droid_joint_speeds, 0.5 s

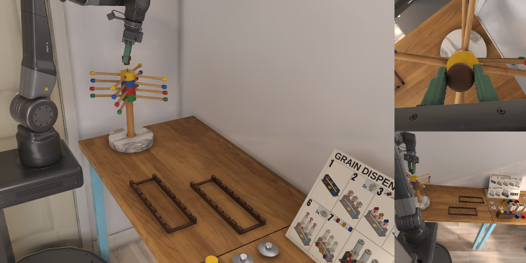R joints -19 17 79 10 93 -131, 441 105 374, -21 11 -97, 50 87 -1, 34. Torso joints 484. Camera -113 -1326 800, 48 76 -44, 85 -52 2

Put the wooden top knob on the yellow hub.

[-0.01, 0.01, 0.03, 0.01, -0.04, 0.00, 0.73, 0.000]
